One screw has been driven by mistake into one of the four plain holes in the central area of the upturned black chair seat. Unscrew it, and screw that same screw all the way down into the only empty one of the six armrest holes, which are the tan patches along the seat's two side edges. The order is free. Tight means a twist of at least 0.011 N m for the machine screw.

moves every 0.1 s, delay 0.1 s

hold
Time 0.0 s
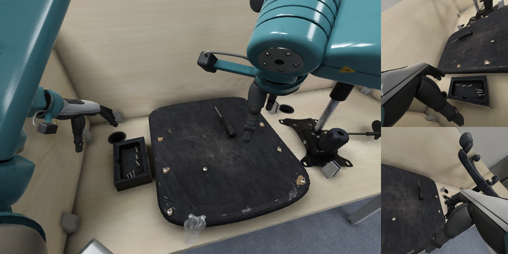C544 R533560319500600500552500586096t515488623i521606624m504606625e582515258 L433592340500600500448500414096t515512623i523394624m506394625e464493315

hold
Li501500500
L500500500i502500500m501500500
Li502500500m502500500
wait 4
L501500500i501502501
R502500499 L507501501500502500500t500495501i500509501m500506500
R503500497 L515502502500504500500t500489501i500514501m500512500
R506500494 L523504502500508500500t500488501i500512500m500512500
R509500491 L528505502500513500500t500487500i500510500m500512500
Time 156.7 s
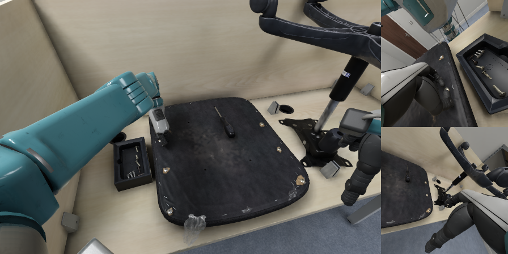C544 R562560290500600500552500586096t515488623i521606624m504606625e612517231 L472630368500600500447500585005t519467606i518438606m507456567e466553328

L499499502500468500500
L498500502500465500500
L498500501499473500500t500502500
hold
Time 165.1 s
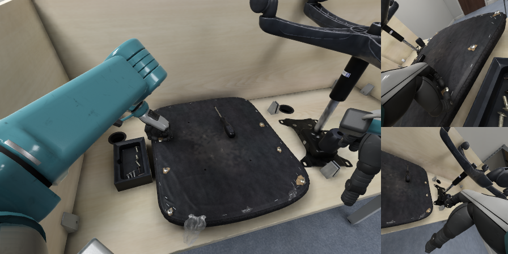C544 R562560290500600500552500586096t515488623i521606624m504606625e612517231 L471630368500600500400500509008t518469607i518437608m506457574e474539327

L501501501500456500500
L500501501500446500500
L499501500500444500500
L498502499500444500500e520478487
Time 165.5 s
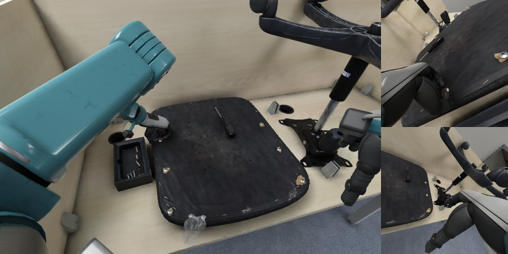C544 R562560290500600500552500586096t515488623i521606624m504606625e612517231 L471630369500600500419500441006t518468606i518438607m506456574e480529324

L498502499500444500500e520481486
L498502499500444500500e531490479
L499502498499448501500t500498500i500502501e538501474
L500502498500467501500t500496500i500504501
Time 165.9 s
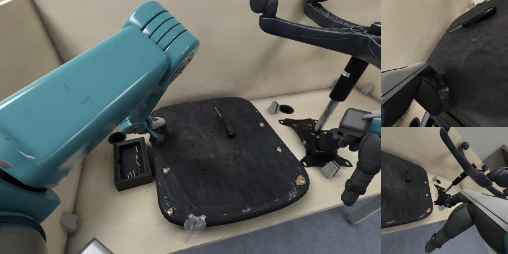C544 R562560290500600500552500586096t515488623i521606624m504606625e612517231 L470630368500600500487500401005t518468606i518439607m506456574e492524316

Li500504501
Lt500497500i500504500
L500503501500501500500t500498500i500499500
Lt500501499i500501499
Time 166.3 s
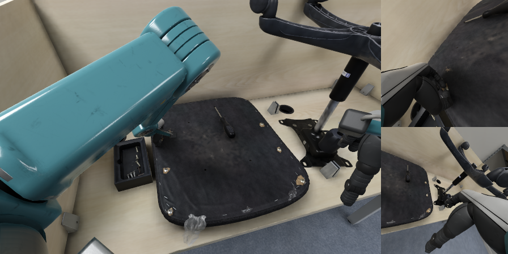C544 R562560290500600500552500586096t515488623i521606624m504606625e612517231 L470630368500600500498500400001t518465607i518441608m506456574e495525313

Lt500499498i500503498m500500498
Lt501497498i501506498m500500497
L500502501500505500500i501505499m500500497
L501502501499525501500m500500497e480498515
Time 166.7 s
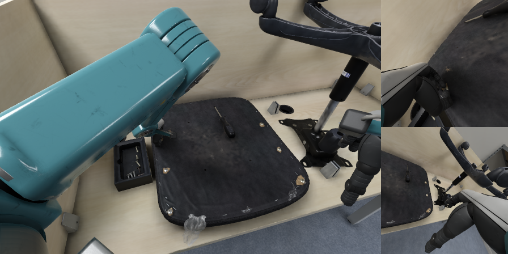C544 R562560290500600500552500586096t515488623i521606624m504606625e612517231 L470630368500600501496501400001t518465606i519442607m506456571e494525314

L502502502499547501500t500495498i501505499m500500497e463499526
L503502502500559500500i501505498m500500497
L504502501500561499500m500500497
L504503500500562499500
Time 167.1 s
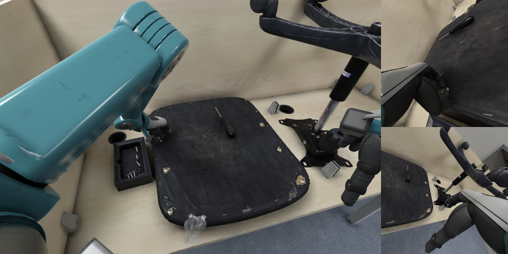C544 R562560290500600500552500586096t515488623i521606624m504606625e613517231 L470630369500600500430500429001t518466606i519443607m506456568e481526323

L503503500500562500500m500500497
L503502500500561500500
L503502499499561500500m500500497
L503503499499561500500
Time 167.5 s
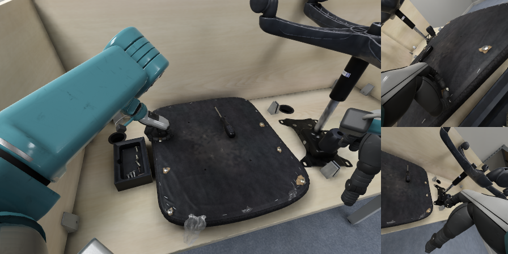C544 R562560290500600500552500586096t515488623i521606624m504606625e612517231 L471630369500600500400500508002t518466606i519443607m506456565e473538327

L502503498500561500500
L502502498500560500500m500499499
L501502498500557500500
L500502498500538500500
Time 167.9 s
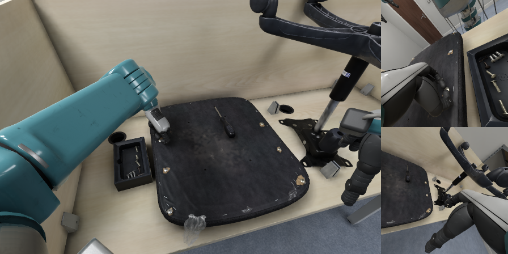C544 R562560290500600500552500586096t515488623i521606624m504606625e612517231 L472630368500600501440500580002t519466606i519443607m506455563e466552328

L499503498499516501500
hold
hold
L500500500500500500500
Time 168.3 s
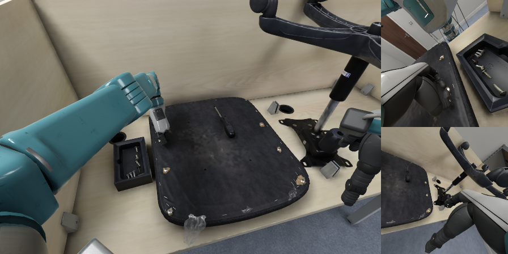C544 R562560290500600500552500586096t515488623i521606624m504606625e612517231 L472630368500600500451500587002t519466606i519443607m506455563e464555328

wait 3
Li500504499
Lt500497499i500502500
Lt500501500i500499500
hold
